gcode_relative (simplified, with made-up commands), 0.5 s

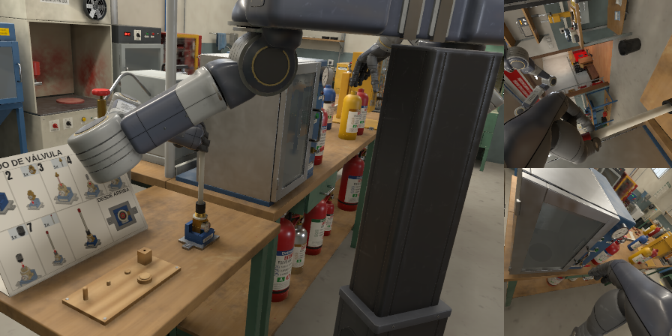R 499 -319 454, 0 0 -100, 100 0 0, 96, tips 15 -12 123, 21 106 124, 4 106 125, -13 107 122, -28 104 102. L 433 217 284, 63 -62 -47, 70 71 0, 6, tips 18 -28 124, 17 -54 126, 6 -45 63, -10 -43 56, -22 -42 51. Base. Camera -598 495 596, 88 -36 -32, -36 -93 8

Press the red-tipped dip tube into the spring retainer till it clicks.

T2 G91 G1 X-7.0 Y9.2 Z8.4 A0.0 B0.0 C0.0 S25.6
T2 M100 (thumb) -3.0 10.5 0.1
T2 M100 (index) -2.0 -18.0 0.0
T2 M100 (middle) 0.0 1.4 9.2
T2 M100 (ring) 0.2 2.9 6.9
T2 M100 (little) -0.5 1.2 4.2
